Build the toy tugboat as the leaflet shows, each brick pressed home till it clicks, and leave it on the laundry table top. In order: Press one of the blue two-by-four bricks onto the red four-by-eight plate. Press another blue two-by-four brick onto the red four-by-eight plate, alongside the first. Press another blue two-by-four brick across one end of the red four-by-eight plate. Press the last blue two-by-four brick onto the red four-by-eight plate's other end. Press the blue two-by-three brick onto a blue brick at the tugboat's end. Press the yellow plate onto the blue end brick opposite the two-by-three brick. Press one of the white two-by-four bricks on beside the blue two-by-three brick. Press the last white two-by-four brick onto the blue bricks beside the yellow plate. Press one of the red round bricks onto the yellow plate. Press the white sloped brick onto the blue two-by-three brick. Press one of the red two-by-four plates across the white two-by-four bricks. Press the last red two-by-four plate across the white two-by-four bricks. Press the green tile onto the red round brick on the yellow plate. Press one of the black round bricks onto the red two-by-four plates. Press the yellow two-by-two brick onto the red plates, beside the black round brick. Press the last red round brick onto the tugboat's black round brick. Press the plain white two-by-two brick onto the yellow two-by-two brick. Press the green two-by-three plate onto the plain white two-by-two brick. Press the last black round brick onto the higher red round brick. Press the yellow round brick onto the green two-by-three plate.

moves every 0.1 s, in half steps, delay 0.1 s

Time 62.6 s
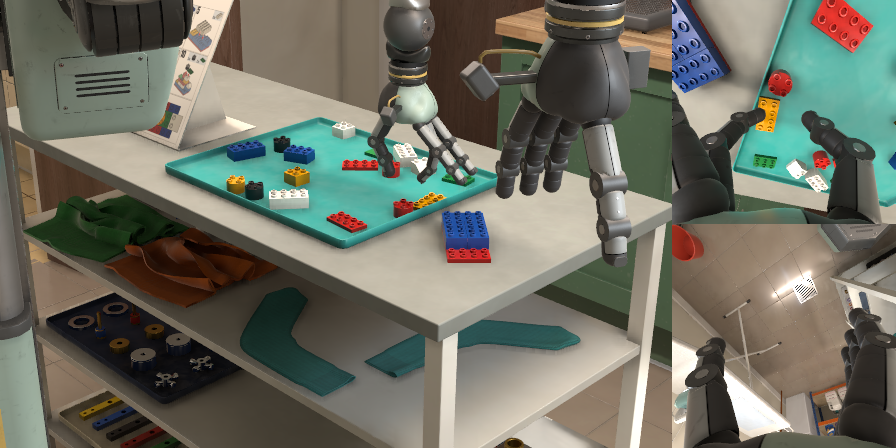C523 R545587460500600500471500596126t500425645i523574647m500574647r477574647e471498449 L523654664501600500417500556045t500532645i523398629m500469647r477398630e466548696

L431500565498564500500t500513500m500488500
L431502565498564500500t500511500m500490500
L431502565498564500500m500494500e430488535
L431500565498564500500e427496531
L433500563500562500500e423512530
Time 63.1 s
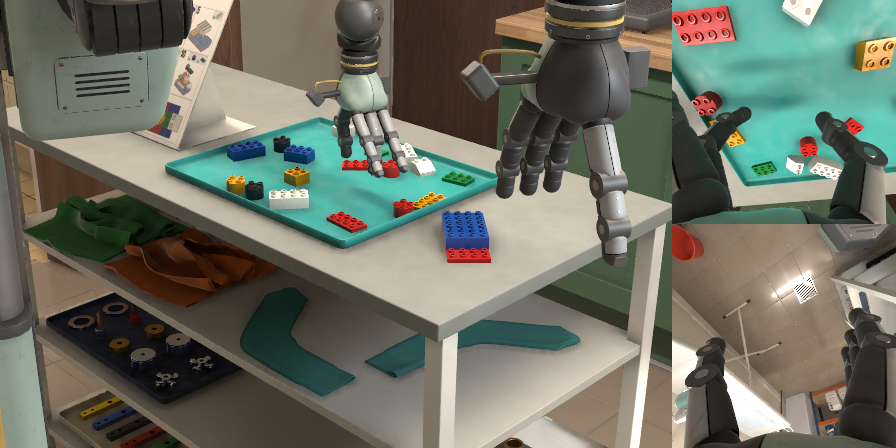C523 R545586460500600500471501596126t500425645i523574647m500574647r477574647e472498449 L504655682501600498464502593071t500545645i523398629m500456647r477398630e445546707

L433502563500562500500e417526528
L431502565498564500500
L433500563498564500500
L433500563500564500500
L433500563500564500500
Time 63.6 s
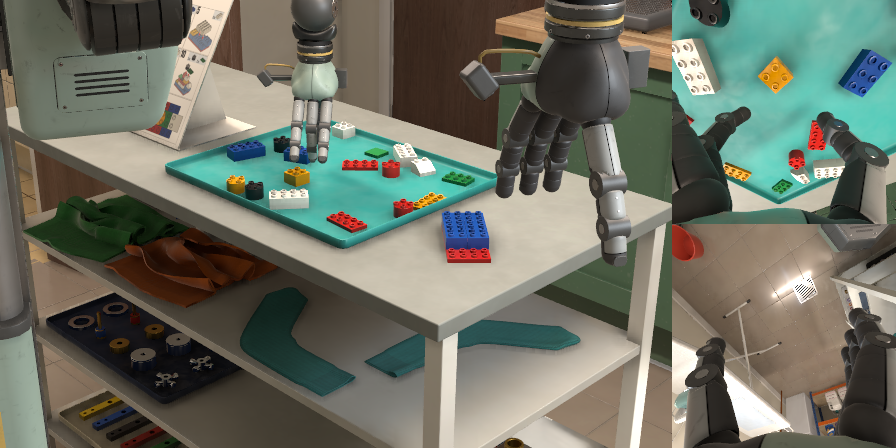C523 R545586460500600500471501596126t500425645i523574647m500574647r477574647e472498449 L486656699500600498522502597072t500546645i523398629m500456647r477398630e422550713

L433502563500564502500
L433502561500562502500
L433500563498562500500
L431500565498564500500
L431502563500560500500
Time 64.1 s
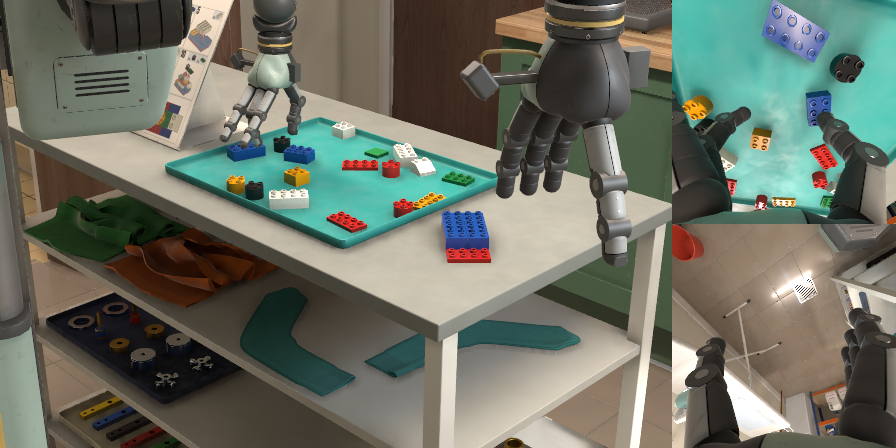C523 R545586460500600499471501596126t500425645i523574647m500574647r477574647e472498449 L468656717498600497573503569072t500546645i523398629m500456647r477398630e404553713

L435506559500546500500
L446510551500528500500
L464514534502514502500
L481516517
L492510504
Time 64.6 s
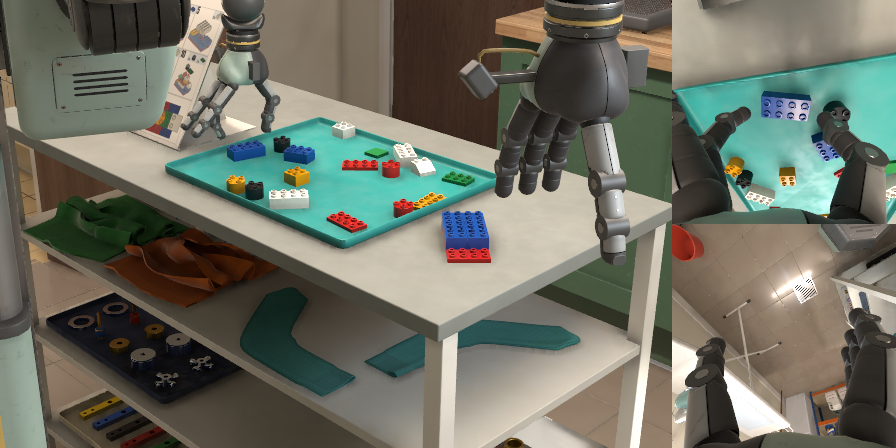C523 R545586460500600499471501596126t500425645i523574647m500574647r477574647e472498450 L456660728497600498587504549072t500546645i523398629m500456647r477398630e395555711

hold
hold
hold
hold
hold
L502500498
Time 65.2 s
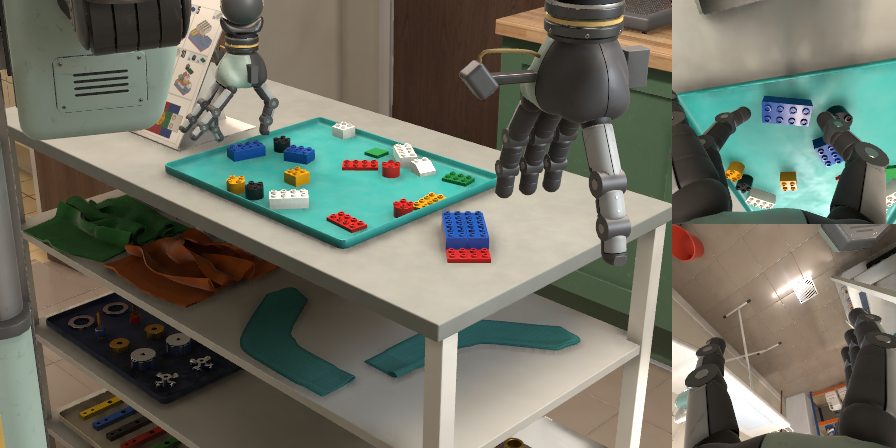C523 R545586460500600499471501596126t500425645i523574647m500574647r477574647e472498450 L456660728497600499587504549072t500546645i523398629m500456647r477398630e395555711

hold
L500498498
hold
hold
L498510498498502498500
L500522496
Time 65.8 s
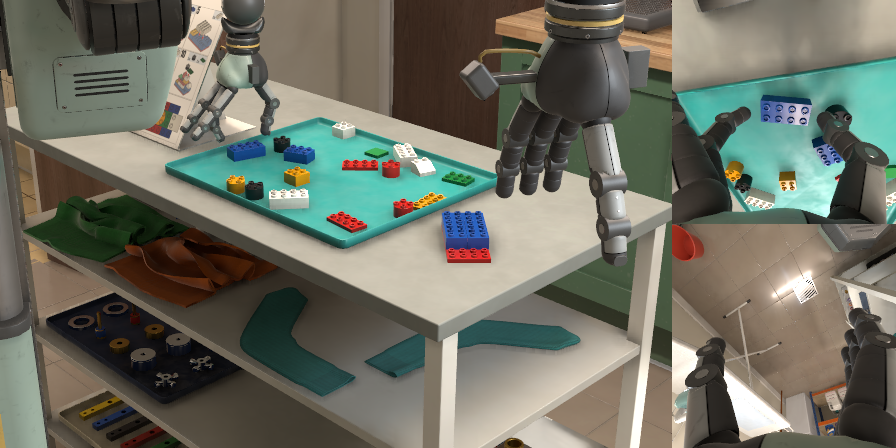C523 R545586460500600499471501596126t500425645i523574647m500574647r477574647e472498450 L456660728497600499587503549072t500546645i523398629m500456647r477398630e396555711

L498526496
L500520498
L498514498
L498510498
L498506498
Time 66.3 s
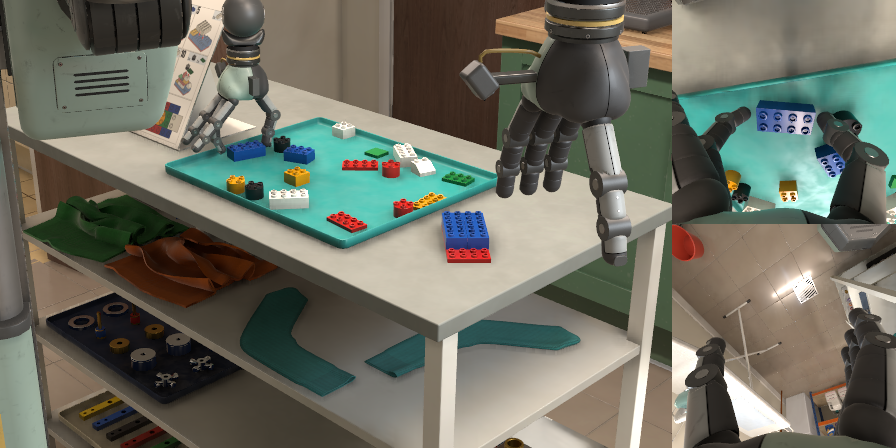C523 R545586460500600499471501596126t500425645i523574647m500574647r477574647e472498450 L456666728497600498588504548072t500546645i523398629m500456647r477398630e398556712

hold
hold
L498498500
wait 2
Lt500496500m500503500r500499499
Lt500495500m500505500
Lt500495500
Lt500495500m500505500
